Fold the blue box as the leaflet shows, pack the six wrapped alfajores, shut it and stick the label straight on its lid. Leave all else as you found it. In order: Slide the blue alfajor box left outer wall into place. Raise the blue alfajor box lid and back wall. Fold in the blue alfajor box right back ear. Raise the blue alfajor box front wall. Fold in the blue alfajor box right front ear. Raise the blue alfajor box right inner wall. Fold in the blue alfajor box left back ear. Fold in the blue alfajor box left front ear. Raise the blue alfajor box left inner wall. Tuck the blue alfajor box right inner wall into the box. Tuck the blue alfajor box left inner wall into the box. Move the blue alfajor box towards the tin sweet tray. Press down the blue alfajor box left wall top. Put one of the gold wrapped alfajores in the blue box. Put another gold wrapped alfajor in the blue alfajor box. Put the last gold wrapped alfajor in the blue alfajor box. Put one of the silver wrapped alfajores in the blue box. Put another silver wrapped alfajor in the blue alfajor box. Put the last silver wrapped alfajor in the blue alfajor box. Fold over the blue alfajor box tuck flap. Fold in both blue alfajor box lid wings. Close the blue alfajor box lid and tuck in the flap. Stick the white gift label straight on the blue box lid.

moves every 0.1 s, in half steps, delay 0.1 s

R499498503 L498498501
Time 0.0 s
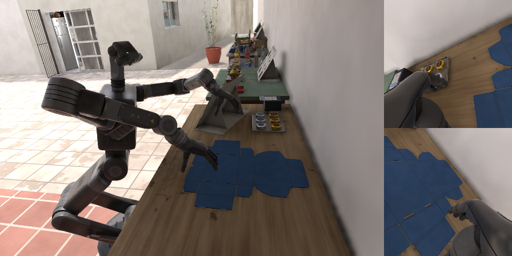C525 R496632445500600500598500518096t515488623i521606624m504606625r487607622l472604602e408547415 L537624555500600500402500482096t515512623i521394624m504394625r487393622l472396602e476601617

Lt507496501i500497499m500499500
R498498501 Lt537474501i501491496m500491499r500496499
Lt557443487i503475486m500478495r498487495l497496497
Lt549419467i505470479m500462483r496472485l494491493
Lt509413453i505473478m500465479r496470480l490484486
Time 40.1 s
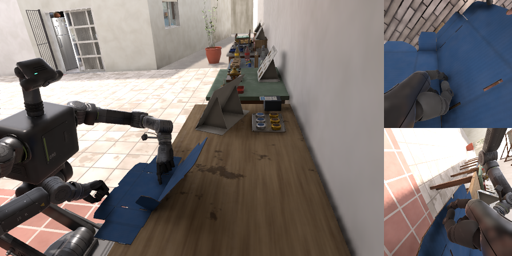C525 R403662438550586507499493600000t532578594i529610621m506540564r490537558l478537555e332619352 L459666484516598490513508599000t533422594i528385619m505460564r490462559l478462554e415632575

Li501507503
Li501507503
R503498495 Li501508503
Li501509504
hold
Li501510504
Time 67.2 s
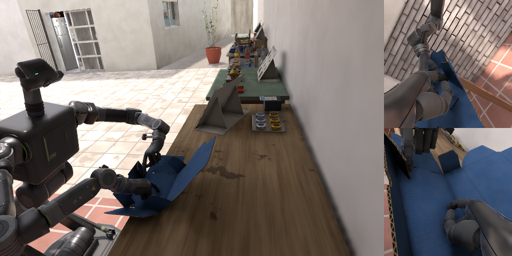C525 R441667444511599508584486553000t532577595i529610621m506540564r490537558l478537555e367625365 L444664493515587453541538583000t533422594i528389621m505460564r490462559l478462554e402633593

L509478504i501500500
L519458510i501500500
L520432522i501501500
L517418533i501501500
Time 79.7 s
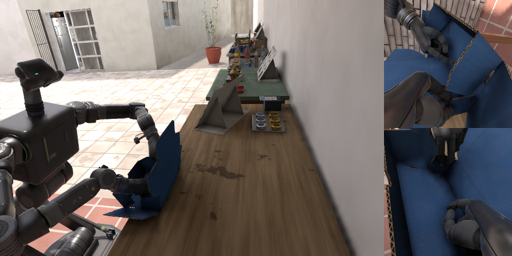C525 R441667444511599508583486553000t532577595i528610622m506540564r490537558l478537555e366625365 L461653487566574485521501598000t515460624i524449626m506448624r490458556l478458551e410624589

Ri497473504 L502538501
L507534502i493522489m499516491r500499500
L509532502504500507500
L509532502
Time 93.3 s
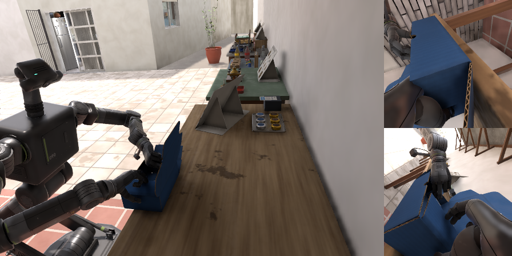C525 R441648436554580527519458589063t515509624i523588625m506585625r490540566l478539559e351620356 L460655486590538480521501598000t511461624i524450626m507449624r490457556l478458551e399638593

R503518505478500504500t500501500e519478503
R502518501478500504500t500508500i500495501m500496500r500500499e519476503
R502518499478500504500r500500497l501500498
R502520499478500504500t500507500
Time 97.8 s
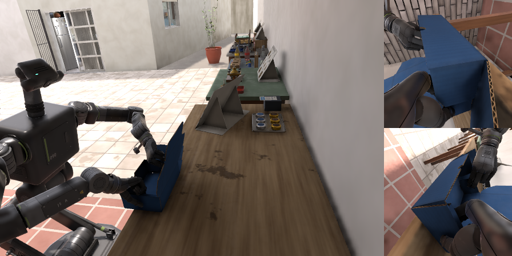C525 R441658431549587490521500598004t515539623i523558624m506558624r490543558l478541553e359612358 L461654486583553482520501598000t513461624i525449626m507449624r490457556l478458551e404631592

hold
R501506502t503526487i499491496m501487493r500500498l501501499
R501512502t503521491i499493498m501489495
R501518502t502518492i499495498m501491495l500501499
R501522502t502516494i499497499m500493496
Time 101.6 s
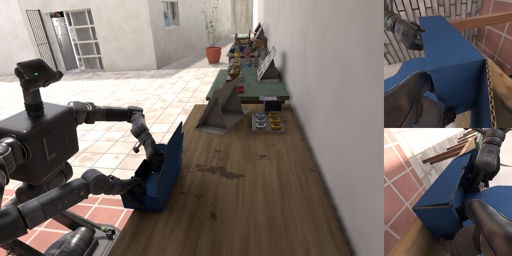C525 R441659432551585490521499598007t515535624i522558624m506556624r490543554l478542551e359614358 L461653486583553483520500598009t513467624i525443626m507442624r490458558l478459552e405631591

Lt501504500i499494500
Lr500500502l500500503
Lr500500502l500500502
L502500499501500502500r500500502
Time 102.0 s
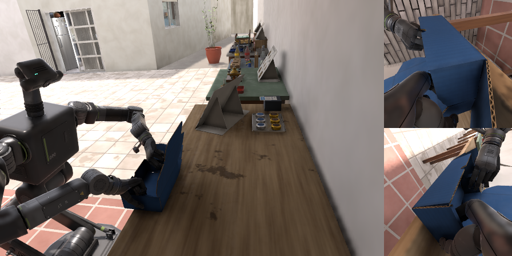C525 R441659432551585490521499598007t515535624i522558624m506556624r490543554l478542551e359614358 L461653486583553483520500598025t514474624i523433625m506434625r490459562l478460557e405631591

L502498499502500506500r500501503
L504496499505500519500t501500501l501500501
L504492499506500531500i500499500m500499500
L501486498508500537500
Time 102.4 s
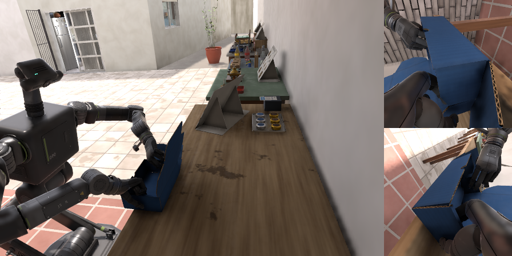C525 R441659432551585490521499598007t515535624i522558624m506556624r490544554l478542551e359614358 L461653487579559484520500598024t515474624i523434625m506434625r490460566l479461559e406629591

L498486499508502537500t500501500m500498500
L494480500505502526500i500499500
L490476503504500514500t500502500i500498500m500498500
L482466503
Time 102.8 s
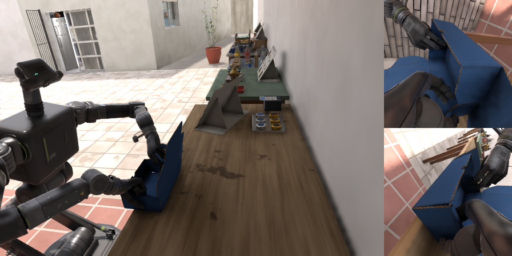C525 R441659432551585490521499598007t515535624i522558624m506556624r490543554l478542551e359614358 L460650487565575486521500598027t515474625i523432625m506432625r490460566l479461559e410622589

L478454504t500502500i500498500m500498500
L476448504t500503500i500498500m500498500
L477444506499500502500t500502500i500498500m500498500e499470511
L480444511492500508500t500504500i500496500m500496500e492470519
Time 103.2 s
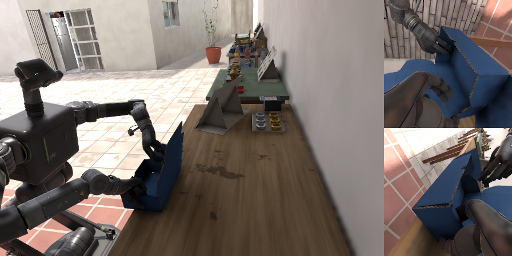C525 R441659432551585490521499598007t515535624i522558624m506556624r490543554l478542551e359614358 L455641488564575486521500598032t515477625i523430625m506430625r490460566l479461559e411619590

L482442517485500514500t500502500i500498500m500498500
L485448522476502521500t500505500i500495500m500495500
L490456525474504526500t500502500i500498500m500498500
L498474533476504525500t500507500i500493500m500493500
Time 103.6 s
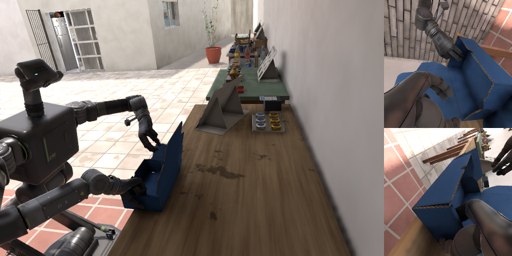C525 R441659432551585490521499598007t515535624i522558624m506556624r490543554l478542551e360614358 L451631491557579477521513597040t515481625i523425625m506425625r490460566l479461559e408614594

L503490543478502520500t500502500i500499500m500499500
L510504562481502515500t500507500i500494500m500494500
L515510581485502514500t500502500i500499500m500499500
L521516598488502511500t500507500i500493500m500493500
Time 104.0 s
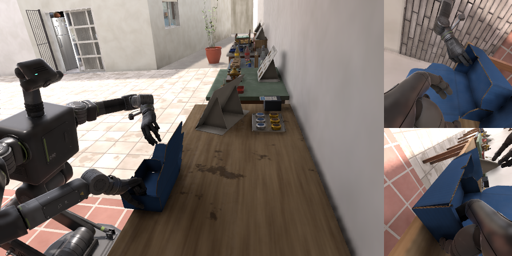C525 R441659432551585490521499598007t515535624i522558624m506556624r490543554l478542551e359614358 L451629501546582464520529593051t515486625i524420625m506420625r490460566l479461559e399615602

L524520607492502508500t500502500i500498500m500498500
L525526611494502508500t500506500i500493500m500494500
L525528611495502505500t500502500i500498500m500498500e445482533
L526532609497502505500t500507500i500493500m500493500
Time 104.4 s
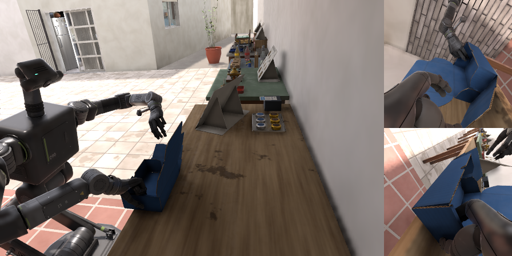C525 R441659432551585490521499598007t515535624i522558624m506556624r490543554l478542551e359614358 L454633521540582459519536591061t515491625i524415625m506415626r490460566l479461559e387614611

L524532601t500511500i500490500m500489500
L517524564
hold
hold
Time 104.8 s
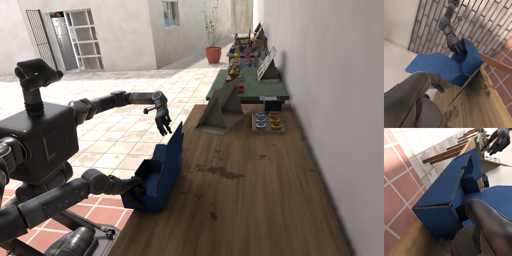C525 R441659432551585490521500598007t514535624i522558624m506556624r490543554l478542551e359614358 L458638538539582457519538590082t514502625i524405625m506404626r490460566l479461559e380611615

hold
L501500498
L508516498
L516544498
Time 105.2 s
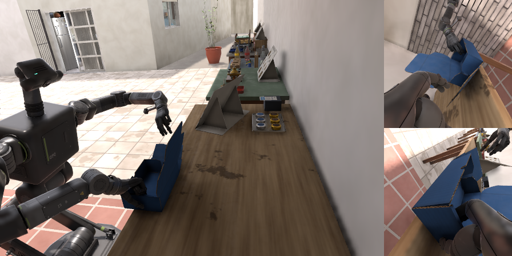C525 R441659432551585490521500598007t515535624i522558624m506556624r490543554l478542551e359614358 L458638538539582458519537591084t514503625i524404625m506404625r490460566l479461559e380611615

L524562496500502500500
L524562496
L521548494
L517536494
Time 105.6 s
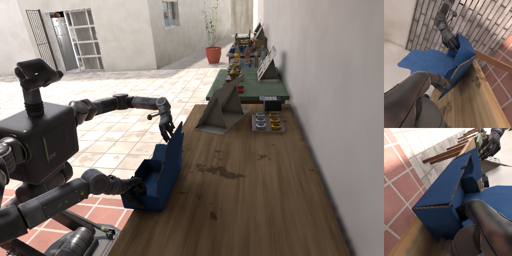C525 R441659432551585490521500598007t515535624i522558624m506556624r490543554l478542551e359614358 L462649538539582457520538590084t514503625i524404625m506404625r490460566l479461559e382616613

L512520489t501499500i500501500m500501500
L505504480t501491501i500505501m500505500r500500499l500500499
L498490459t500497500i500504500r500500501l500500501
L491478434t500498500l500500501e518498491
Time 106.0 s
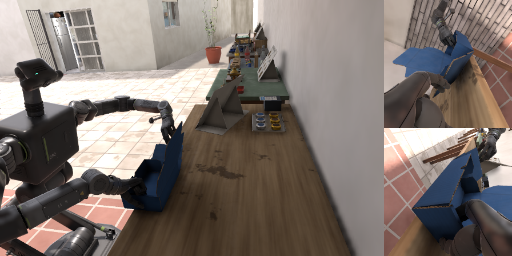C525 R441659432551585490521500598007t515535624i522558624m506556624r490543554l478542551e359614358 L463652536539582457520538590076t515498625i524407626m506407625r490460565l479461559e384618612

L485468419t500499499i500502499m500504500r500500501e522496488
L483458418i500502500m500502500e525496485
L481462412t500497500i500503500m501502500e530500482
L483468409502502501500t500499500i500501500
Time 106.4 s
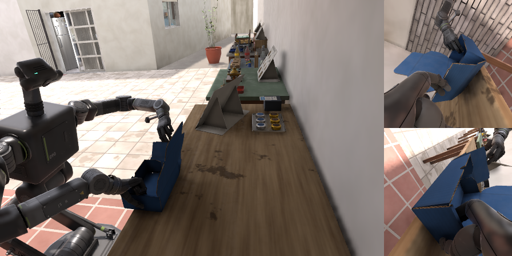C525 R441659432551585489521500598007t514535624i522558624m506556624r490544554l478542551e359614358 L460644522539581457520538590069t515497624i523411625m505413625r490460567l479461560e387618610

L484474413t500487500i500507500m501507500r500500498l500500498
L482478416t501471497i499514499m501514498r500500497l500500497
L483488418501500502500t503457490i499522497m500523495r500500497
L484498422498500501500t500508500i501496500m501495501r500500501l500500501
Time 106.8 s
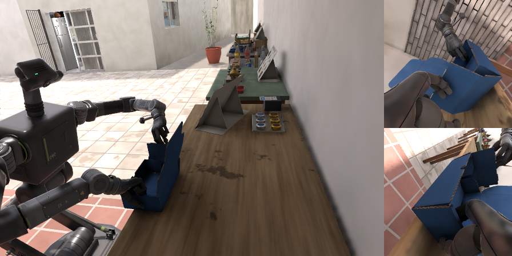C525 R441659432551585489521500598007t515535624i522558624m506556624r490543554l478542551e360614358 L457639506539582457521538590037t516476624i523423625m506424624r490460564l479461558e395618605

L485506427494500502500m501485503
L487514433492500502500t498527504m501480503e524512475
L488524437492500502500i500493500m500494500e522514474
L488538439494500502500i500493500m500501500e522520472
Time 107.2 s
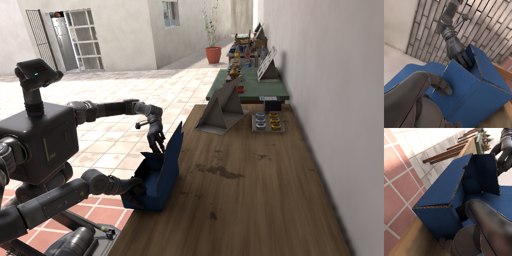C525 R441660432551585490521499598007t515535624i522558624m506556624r490543554l478542551e359614358 L454640493538580454520542589058t515490625i523420625m507412626r490460566l478461559e400621600

L490548447i501492500e518522475
L494546462504500499500i501494500
L499532480510500497500
L501522489515500496500
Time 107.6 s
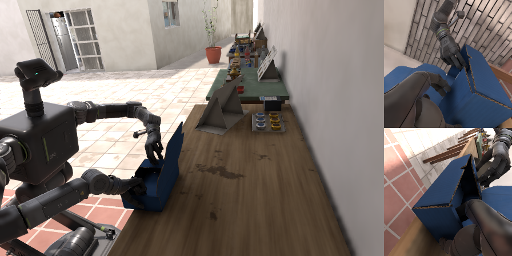C525 R441659432551585490521500598007t515535624i522558624m506556624r490543554l478542551e360614358 L452648484538580453520542588063t515491625i523412625m507415626r490460566l478461559e404624595

L500518494519500495500t500499500i500501501m500501500
L501518496521500494500t501489499i500507500m499506499r500500499l501500499
L501518498521500494500t502475497i499514500m499512498r500500497l501500498
L502518499521500494500t503469494i499517499m499514497l501500497
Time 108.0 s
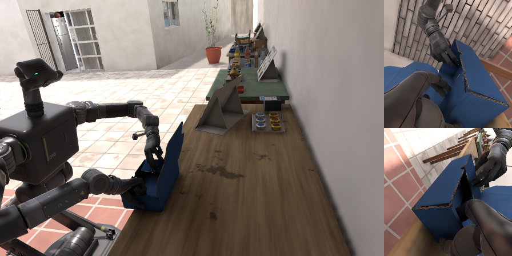C525 R441659432551585489521500598007t515535624i522558624m506556624r490544554l478542551e360614358 L452652484540584463521530593056t514488624i523414625m506419625r490460565l479461559e407622593

L501516498519500495500t503474495m500509498r500500497
L498516494517500495500t504470492i500516497m500512497r500500497l500500498
L498514492515500496500t505471492i500516497m500510498r500500497l500500498
L500514492514502496500m500509498r500500497l500500498
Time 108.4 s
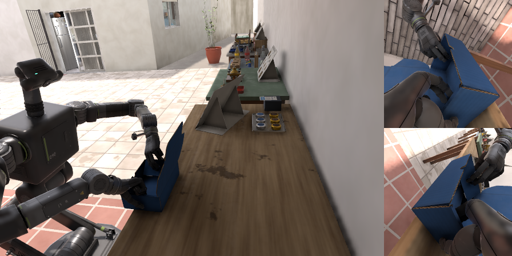C525 R441659432551585489521500598007t515535624i522558624m506556624r490543554l478542551e359614358 L452654486544586475521517596030t513476623i523428624m506433622r490460561l479461555e409620591

L499514490512502497500t506478494i499506499m500503500r500500497l500499498
L499514490512502497500t505486497i500499500m500498501l500499498
L498516492510502497500r500499498l500499498
L500518494508502500500t505490498m500497501
